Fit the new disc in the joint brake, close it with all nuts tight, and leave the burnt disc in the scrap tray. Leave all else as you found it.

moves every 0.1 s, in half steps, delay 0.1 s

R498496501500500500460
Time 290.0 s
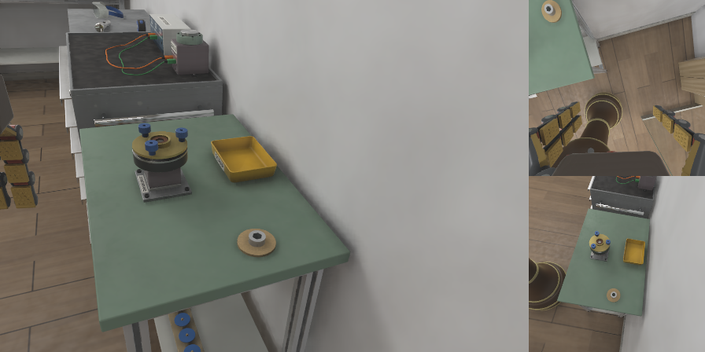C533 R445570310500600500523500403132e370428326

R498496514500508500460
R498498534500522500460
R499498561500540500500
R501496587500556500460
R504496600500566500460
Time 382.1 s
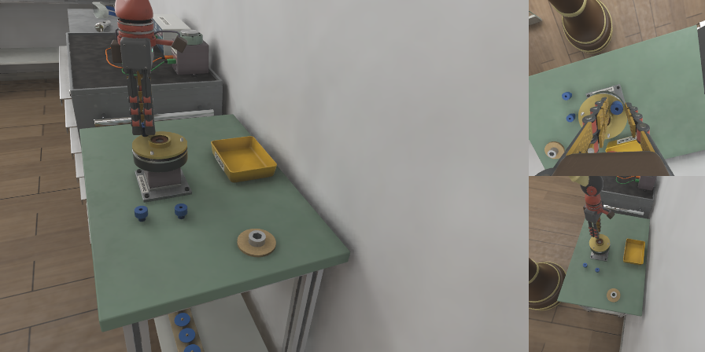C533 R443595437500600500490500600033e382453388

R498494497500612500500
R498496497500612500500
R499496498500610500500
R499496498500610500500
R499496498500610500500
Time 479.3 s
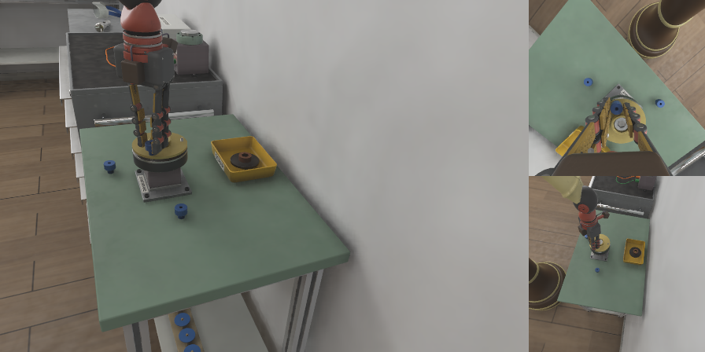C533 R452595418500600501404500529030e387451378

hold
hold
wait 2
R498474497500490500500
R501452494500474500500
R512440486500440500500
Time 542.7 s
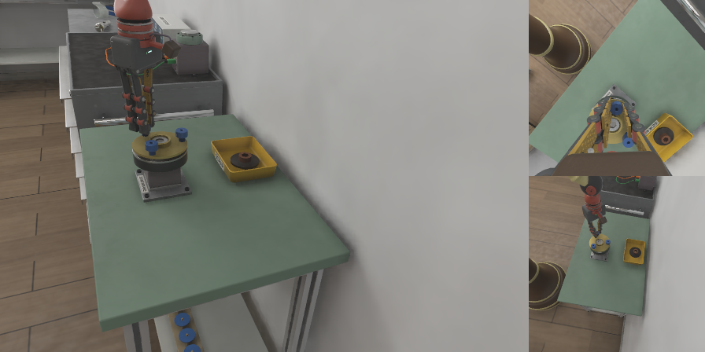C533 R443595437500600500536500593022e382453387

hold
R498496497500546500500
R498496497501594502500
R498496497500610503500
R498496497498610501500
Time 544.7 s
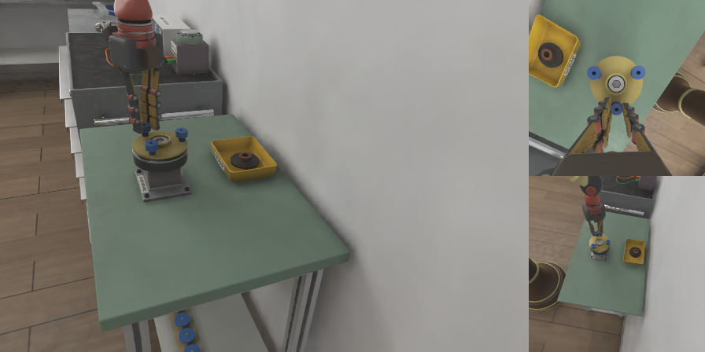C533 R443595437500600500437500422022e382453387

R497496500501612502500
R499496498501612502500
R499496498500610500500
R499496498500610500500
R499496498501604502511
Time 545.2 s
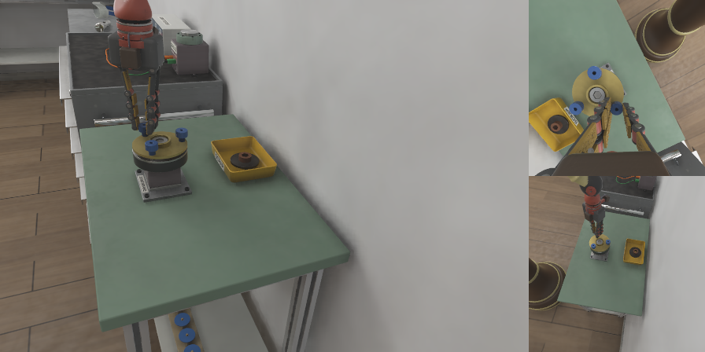C533 R443595437500600500400500505022e382453388

R499496498501566502500
hold
R498496497500502500500
hold
R498496497
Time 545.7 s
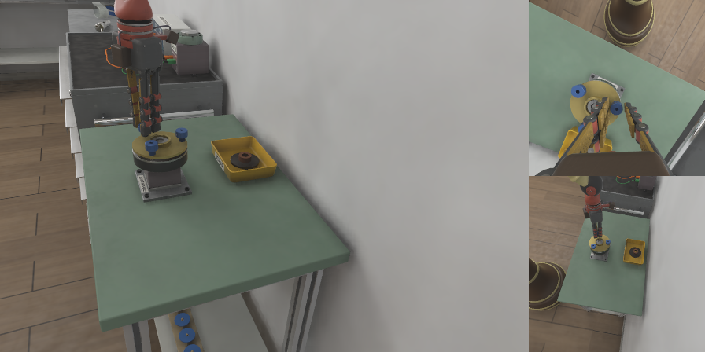C533 R443595437500600500420500560031e382453388

R499496498500492500500
R499496498500454500500
R498496497500412500500
R498496497500394500500
R498496497502390499500
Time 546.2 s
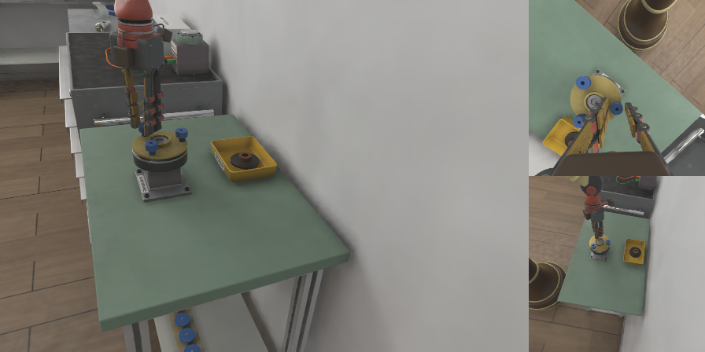C533 R443595437500600500405500530033e382453388

R498496497502390499500
R498496497500390500500
R499496498500388500500
R500498497500388500500
R499498496500390500500
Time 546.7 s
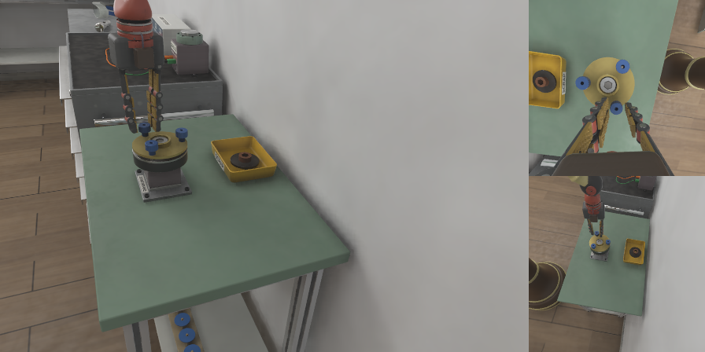C533 R443595437500600500425500433033e382453388

R498496497500390500500
R498494497500390500500
R498496497502390499500
R499496498502390499500
R499496498500388500500
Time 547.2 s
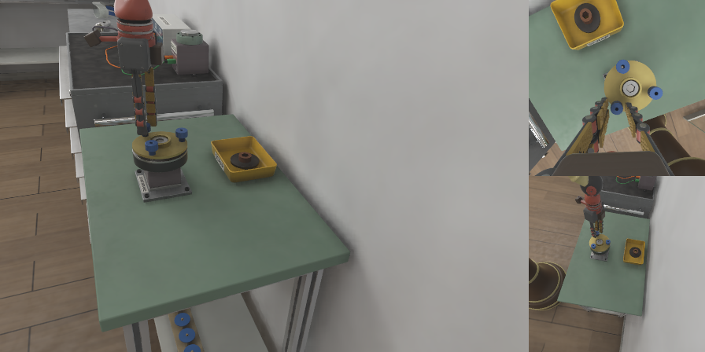C533 R443595437500600500519500402033e382453387

R499496498500388500500
R498498497500390500500
R498496497500390500500
R498496497502390499500
R498496497502390499500
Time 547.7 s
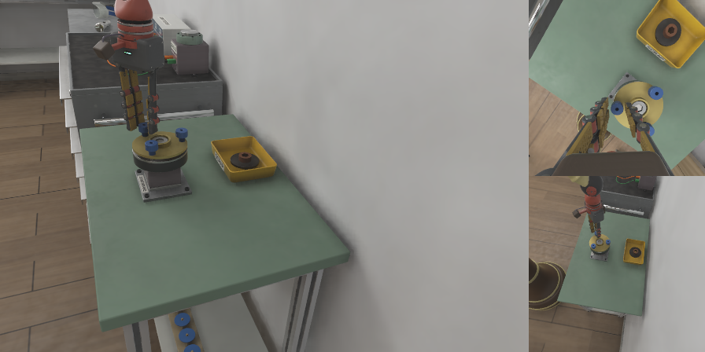C533 R443595437500600500594500467033e382453388

R498496497500388500500
R499496498500388500500
R499496498502390499500
R498496497502390499500
R499496496500398500500
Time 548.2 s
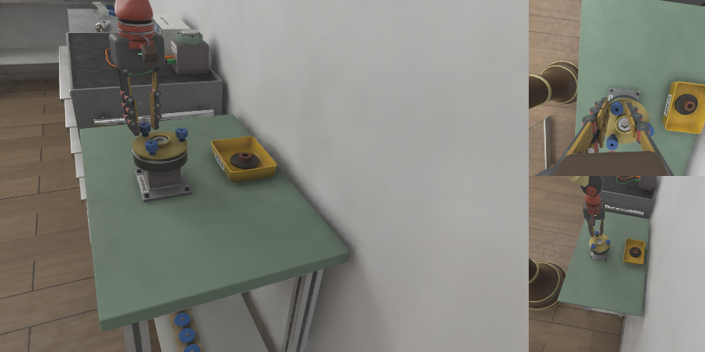C533 R443595437500600500576500565033e382453388

R498496497500436500500
R498496497502476499500
hold
R498496497500500500467
hold
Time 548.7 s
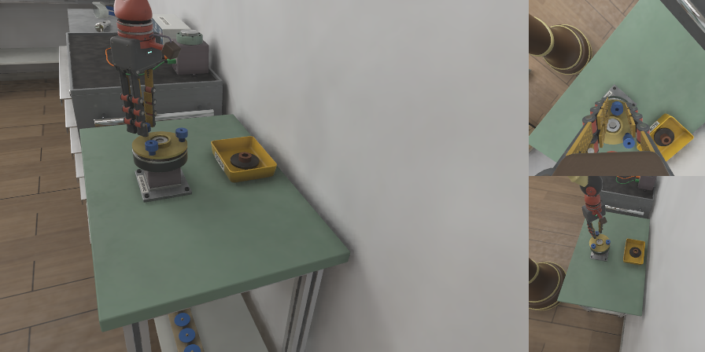C533 R443595437500600501535499593033e382453387

hold
hold
hold
hold
hold
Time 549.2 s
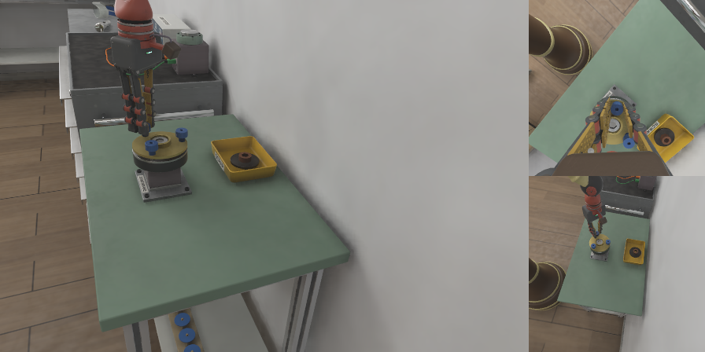C533 R443595437500600500536500593023e382453387

hold
hold
hold
hold
hold
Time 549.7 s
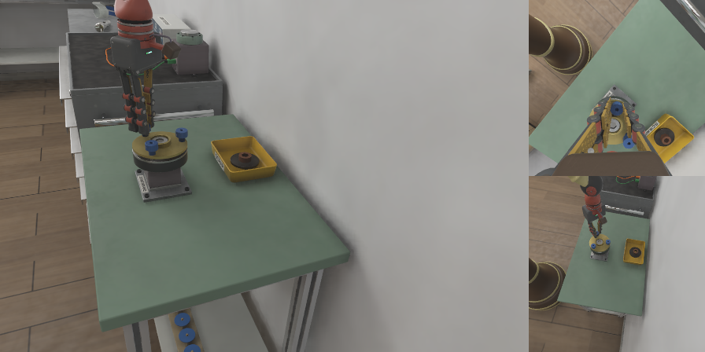C533 R443595437500600500536500593022e382453387

R499496496500546500500
R499496496500592500500
R499496496500610500500
R499496496500612500500
R498496497498612501500
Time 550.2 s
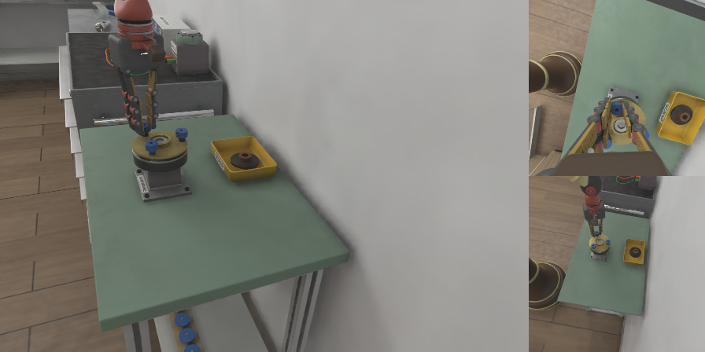C533 R443595437500600501572500570022e382453387

R498496497498612501500
R496496495500612500500
R496496495500610500500
R496496495498610501500
R496496495500612503500
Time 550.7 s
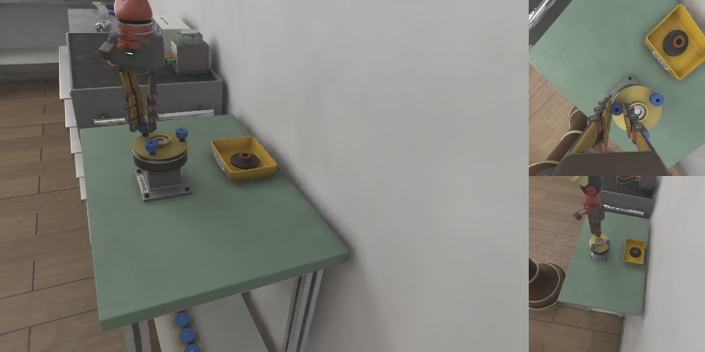C533 R443595437501600500593500463022e382453387

R496496495501612502500
R496496495501610502500
R496496495501610502500
R495496496500612503500
R495496496500612503500
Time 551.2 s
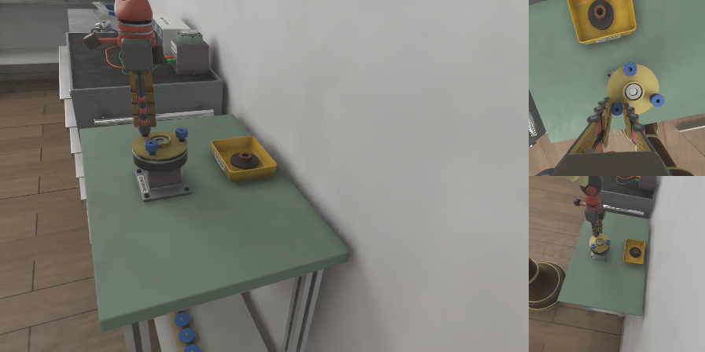C533 R443595437501600500515500401022e382453387

R496496498500610500500
R496496498500610500500
R496496498500612500500
R496496498501612502500
R496496498501610502500
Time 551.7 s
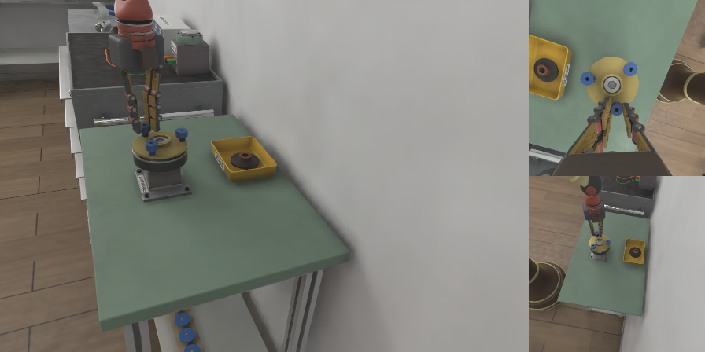C533 R443595437500600500422500437022e382453388

R497496500500610500500
R497496500500612500500
R497496500501612502500
R497496500501602502511
R499496498500564500500
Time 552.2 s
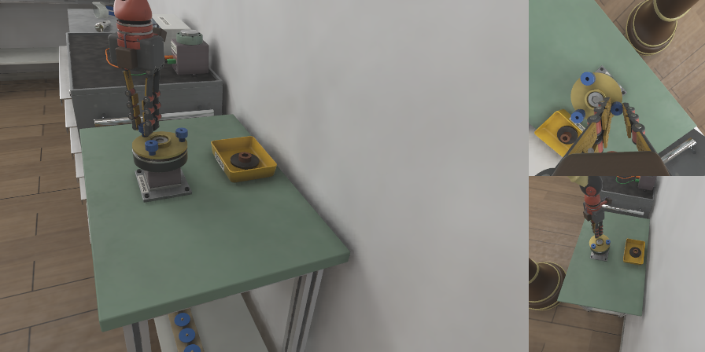C533 R443595437500600500403500525022e382453388

R499496498500524500500
hold
hold
hold
R498496497500492500500
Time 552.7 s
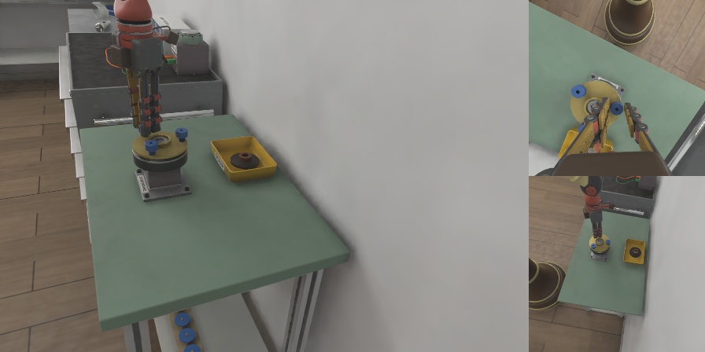C533 R443595437500600500420500560033e382453388

R498496497500454500500
R498496497500412500500
R499496498500394500500
R499496498500390500500
R498496497501390502500
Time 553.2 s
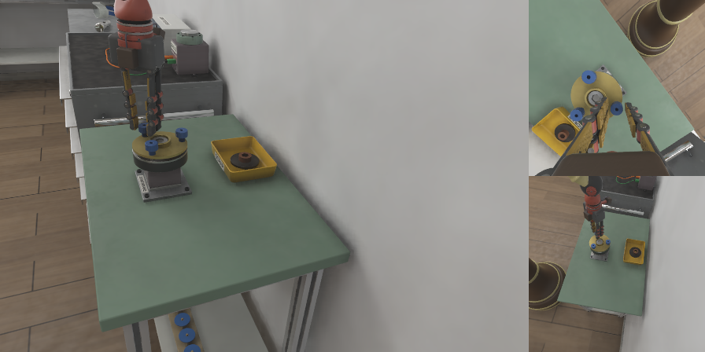C533 R443595437500600500401500511033e382453388

R498496497501390502500
R498496497502390499500
R498496497502390499500
R498496497500390500500
R500496497500390500500
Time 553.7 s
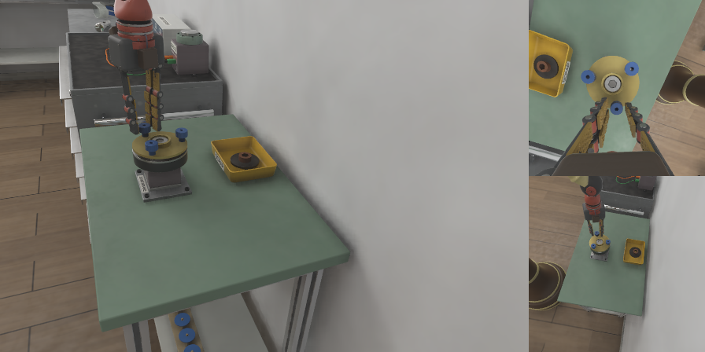C533 R443595437500600500440500420033e382453388

R499498498500390500500
R498496497502390499500
R498496497502390499500
R498496497500390500500
R498496497500390500500
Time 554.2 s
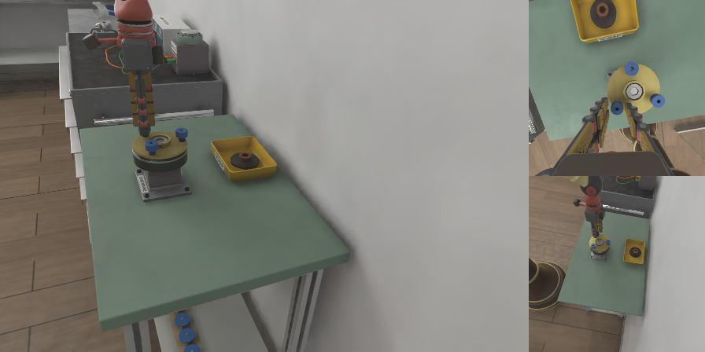C533 R443595437500600500528500404033e382453387

R499496498502390499500
R499496496502390499500
R499496496500390500500
R498496497500390500500
R499496498502390499500
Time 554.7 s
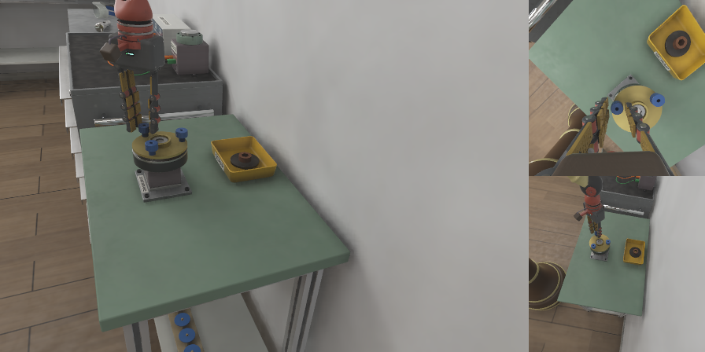C533 R443595437500600500599500485033e382453387

R499496498502390499500
R498496497500390497500
R498496497499390498500
R498496497500390500500
R499496498500390500500
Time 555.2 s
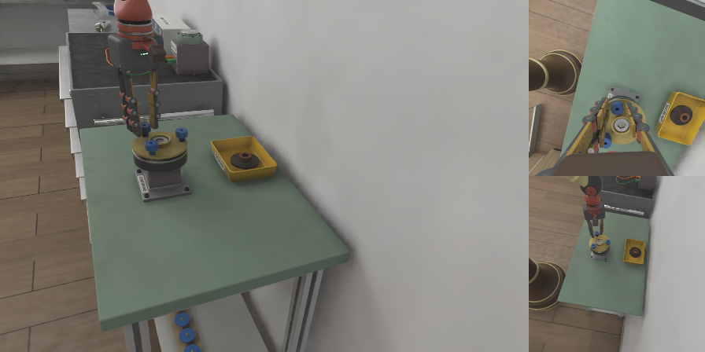C533 R443595437500600500563500578033e382453388

R498498497502390499500
R498496497502390499500
R498496497500398500500
R499496498500436500500
R499498498500476500500
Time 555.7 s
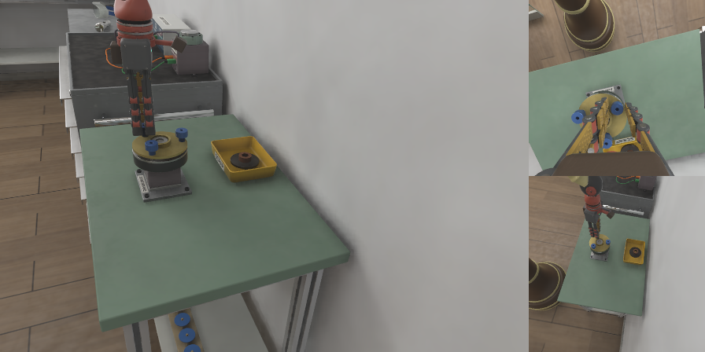C533 R443595437500600500476500597033e382453388

R498496497
R498496497500500500467
hold
hold
hold
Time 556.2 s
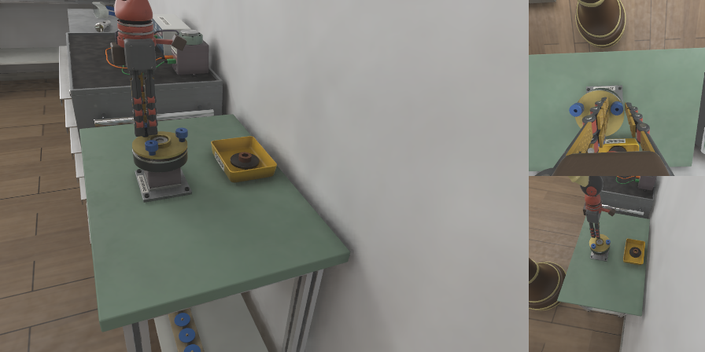C533 R443595437500600500457500590033e382453388

hold
hold
hold
hold
hold
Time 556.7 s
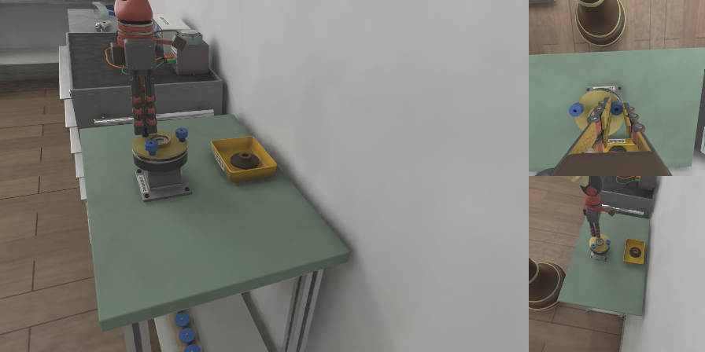C533 R443595437500600500458500591022e382453388

hold
R498496497500546500500
R498496497500592500500
R498496497500610500500
R498496497500610500500
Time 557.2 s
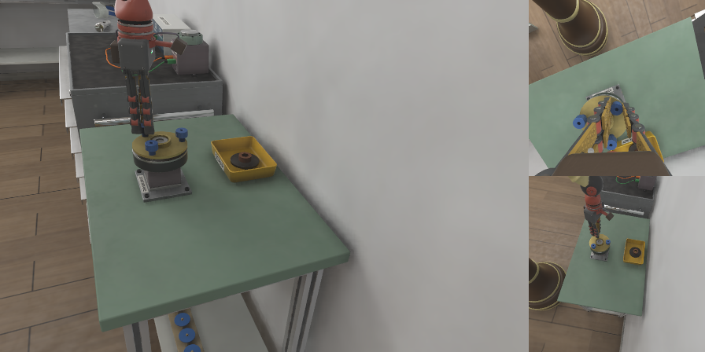C533 R443595437500600500490500599022e382453388

R498496497500610500500
R496496495500610500500
R496496495500610500500
R496496495500610500500
R496496495500610500500
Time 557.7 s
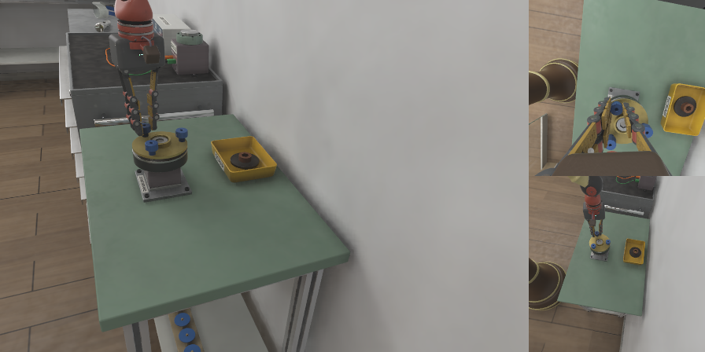C533 R443595437500600500586500551022e382453388

R496496495501610502500
R496496495501610502500
R496496495498610501500
R496496498498610501500
R496496498500610503500
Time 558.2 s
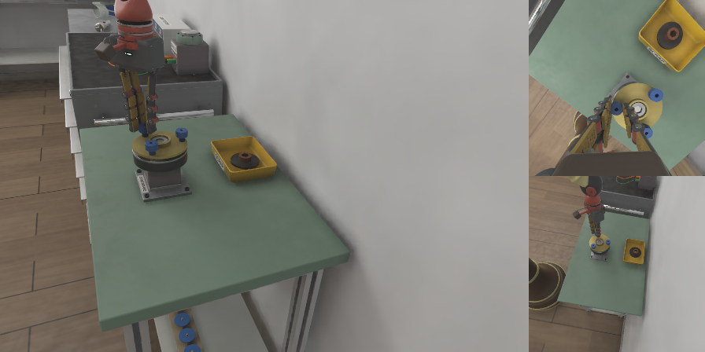C533 R443595437501600500588500453022e382453387

R496496498501610502500
R496496498501610502500
R496496498501610502500
R496496498501610502500
R496496498501610502500
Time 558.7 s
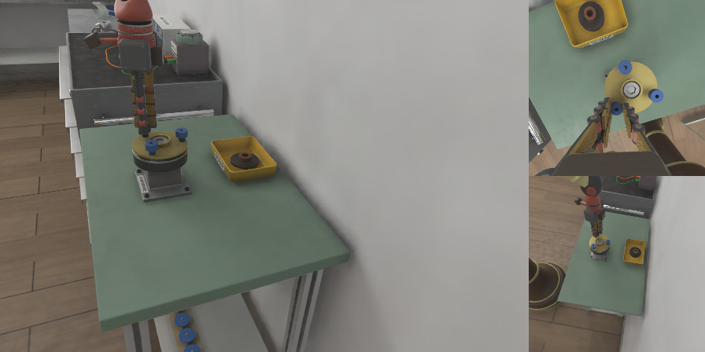C533 R443595437500600500515500401022e382453388

R496496498501606502500
R497496500500588500500
R499496498500570500500
R499496498500562500500
R499496498501558502500
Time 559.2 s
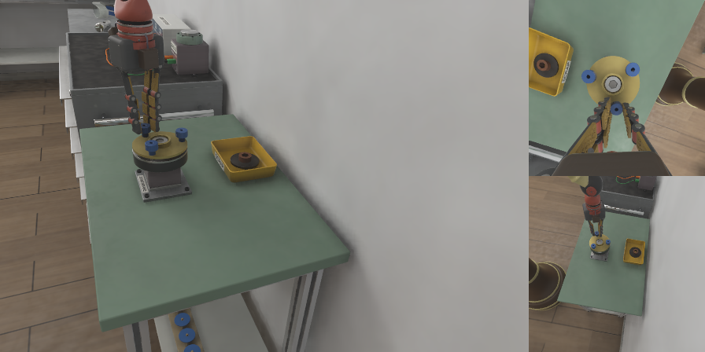C533 R443595437500600500430500429022e382453388

R499496498501544502500
R499496496500530500500
R499496496499522498500
R499496496499522498500
R499496496500522500500
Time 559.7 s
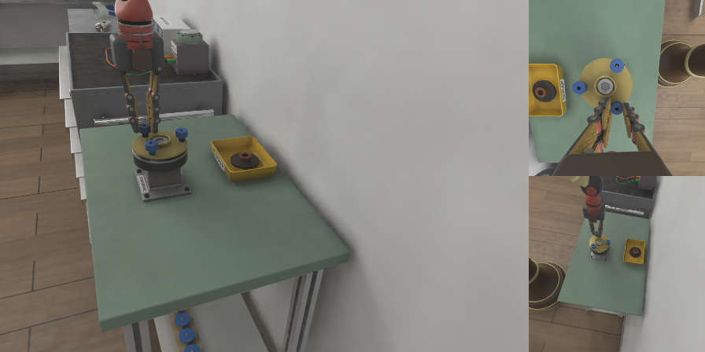C533 R443595437500600500411500454022e382453388

R499496496500522500500
R499496496500522500500
R499496496500520500500
R498496497500500500500
R498496497500492500500
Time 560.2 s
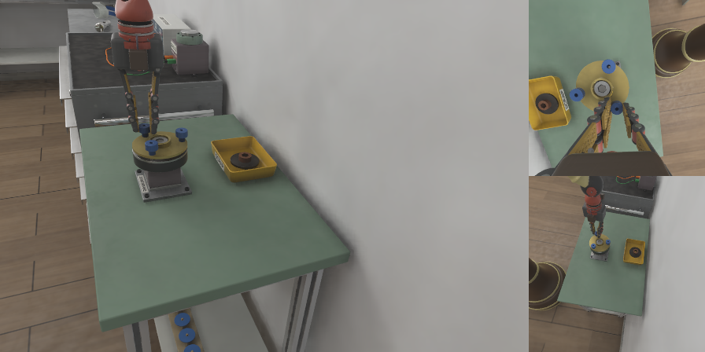C533 R443595437500600501404500471022e382453388

hold
hold
hold
R498496497500498500516
hold
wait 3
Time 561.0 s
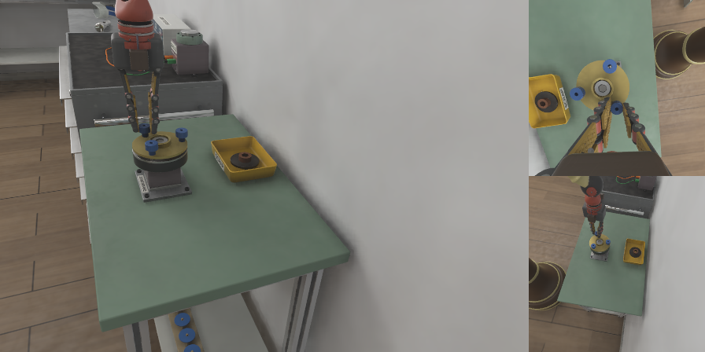C533 R443595437500600500405500468024e382453388

hold
hold
hold
R499476498
R498452497500500500540
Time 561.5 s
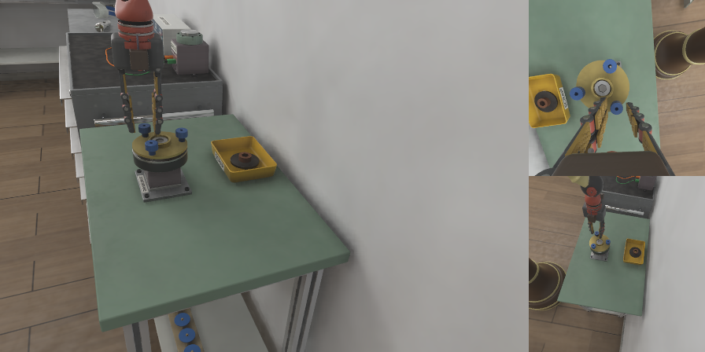C533 R443595437500600500406500467038e382453388

R491424492499500498540
R482412483500500500540
R468410474500500500540
R458420464500500500540
R459440466498500501540
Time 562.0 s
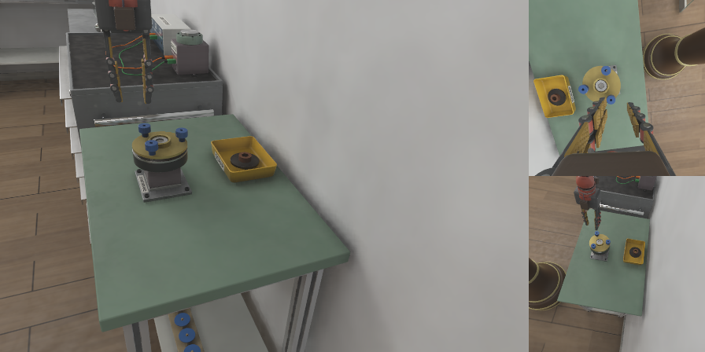C533 R440577434500600501405501467041e374442381

R469460476500500503540
R485480487500500503540
R496492495498500501540
R499498498498500501540
R498498497500500500540
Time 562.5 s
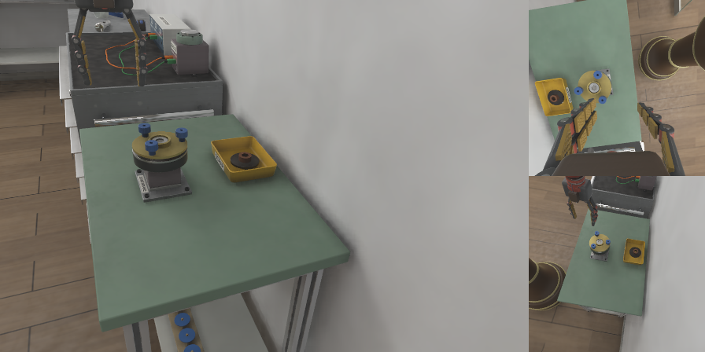C533 R433568429500600500405500467088e367435376

R496496495500500500540
hold
hold
hold
hold
